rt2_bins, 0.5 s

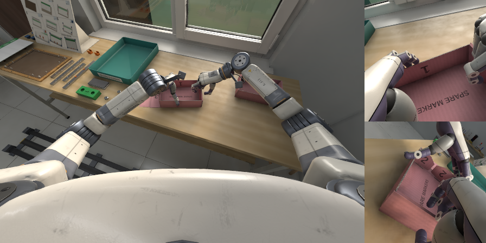R 562 -92 30, 0 27 -96, -1 96 27, 24, tips 16 21 108, 16 75 111, 6 45 66, -10 41 58, -22 41 53. L 563 21 43, 8 -37 -93, -100 -4 -7, 96, tips 17 35 108, 21 -124 112, 4 -128 111, -13 -128 107, -29 -118 91. Base. Head 0 60. Camera 115 0 516, 50 0 -87, 0 -100 0

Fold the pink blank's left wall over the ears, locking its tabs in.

0 128 128 129 124 128 128 67 128 107 136 128 145 133 128 127 132 128 128 132 128 126 132 128 128 128 128 128 128 0 128 128 128 128 128 128 128 127 127 128 129 129 128 128 128 128 128 128 128 128
